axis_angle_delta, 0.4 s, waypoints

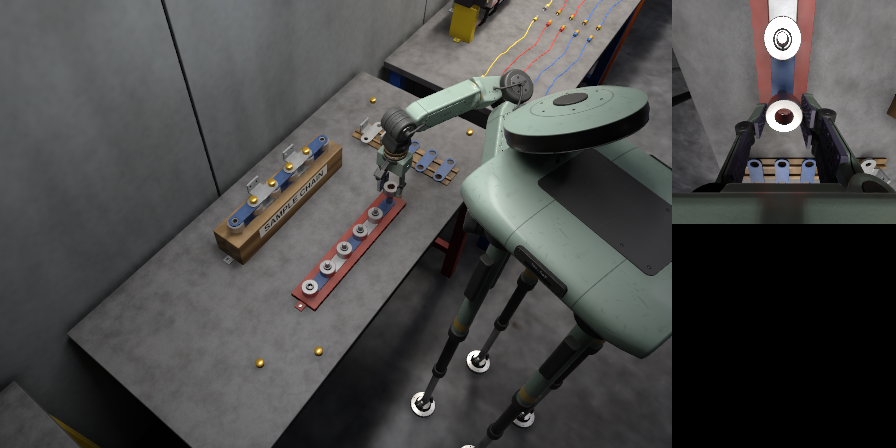R 495 96 83, 1 -1 -100, 95 31 0, 42. Base. Camera -203 782 1259, 47 -33 -81, -58 -82 0

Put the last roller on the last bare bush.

position: -0.4 0.2 -0.4; rotation: 0.77 0.64 -0.06 0.4; gripper: 3.3
base: 0.0 0.0 0.0
